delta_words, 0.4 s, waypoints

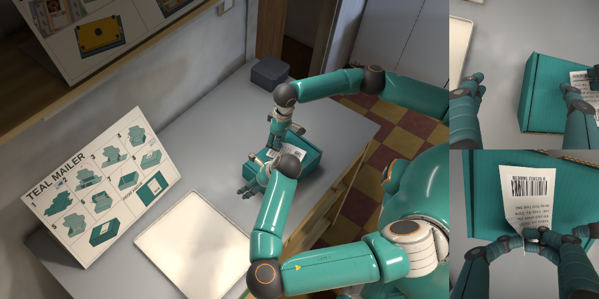R 168 1075 832, 0 100 0, -53 0 -85, 0, tips 0 -7 130, 12 5 131, -12 5 131. L 91 1074 701, -28 86 43, 63 -17 76, 126, tips 0 70 147, 12 -73 147, -12 -73 147. Base. Camera 2008, -1 80 60, 100 1 0

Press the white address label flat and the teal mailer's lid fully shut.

R left 1 down 3 near 2 cw 7t500515488i500488492m500488493 L right 21 up 6 near 22 tipaway 0 open 1t500504499i500500500m500500500 B500500500
